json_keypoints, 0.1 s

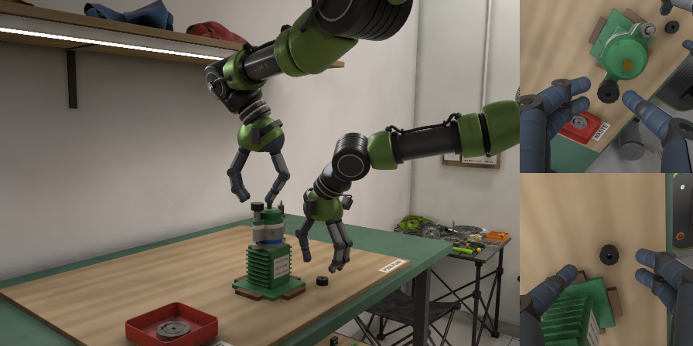R 571 -87 64, 0 0 -100, -99 12 0, 60, tips 0 -39 145, 12 38 147, -12 38 147. L 642 40 211, 6 3 -100, -90 -43 -6, 33, tips 0 25 145, 12 -24 146, -12 -25 147. Base. Camera 60 715 366, 64 -76 -12, -76 -65 0
{"right": {"points": [571.1, -86.7, 184.2, 611.1, -91.7, 64.3, 531.6, -81.7, 64.1], "thumb": [0.0, -39.2, 145.2], "index": [11.5, 38.2, 146.6], "middle": [-11.5, 38.0, 146.7]}, "left": {"points": [635.4, 36.1, 330.9, 618.6, 28.1, 209.4, 666.1, 51.0, 212.9], "thumb": [0.0, 25.4, 145.4], "index": [11.5, -24.5, 146.4], "middle": [-11.5, -24.6, 146.5]}, "base": [0.0, 0.0, 0.000]}

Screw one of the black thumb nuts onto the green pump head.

{"right": {"points": [571.1, -86.7, 184.2, 611.4, -91.7, 64.3, 531.4, -81.7, 64.1], "thumb": [0.0, -38.9, 145.2], "index": [11.5, 38.7, 146.6], "middle": [-11.5, 37.7, 146.8]}, "left": {"points": [639.2, 37.4, 334.1, 629.9, 15.5, 213.6, 651.1, 63.7, 214.7], "thumb": [0.0, 25.9, 145.3], "index": [11.5, -24.6, 146.3], "middle": [-11.5, -24.7, 146.4]}, "base": [-0.1, 0.0, 0.000]}
